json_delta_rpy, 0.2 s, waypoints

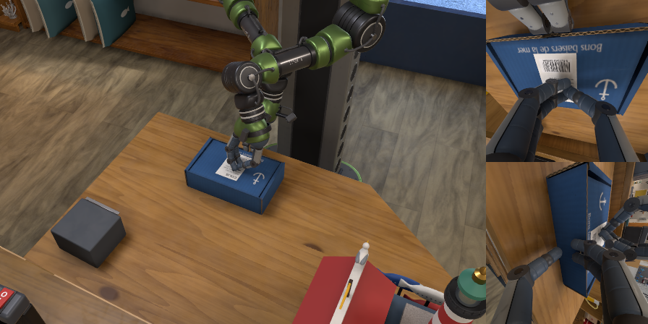R 417 12 42, 82 1 -58, 58 0 82, 14, tips 0 -16 145, 12 14 146, -12 14 146. L 511 23 79, 22 -22 -95, 18 97 -19, 0, tips 0 3 144, 12 -3 145, -12 -3 146. Base. Camera 1255 443 1014, -59 -33 -73, -46 89 -2

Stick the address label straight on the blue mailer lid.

{"right": {"position": {"x": 0.2, "y": 0.0, "z": -0.2}, "thumb": {"thumb_x": 0.0, "thumb_y": 0.2, "thumb_z": -0.1}, "index": {"index_x": 0.0, "index_y": 0.9, "index_z": 0.2}, "middle": {"middle_x": 0.0, "middle_y": 0.1, "middle_z": 0.0}}, "left": {"position": {"x": -19.2, "y": 0.4, "z": -4.6}, "rotation": {"roll": 0.2, "pitch": 0.5, "yaw": -0.1}, "thumb": {"thumb_x": 0.0, "thumb_y": 0.0, "thumb_z": 1.0}, "index": {"index_x": 0.0, "index_y": 0.0, "index_z": 1.0}, "middle": {"middle_x": 0.0, "middle_y": 1.0, "middle_z": 0.0}}, "base": {"forward": -0.1, "left": 0.1, "turn_left": 0.0}}
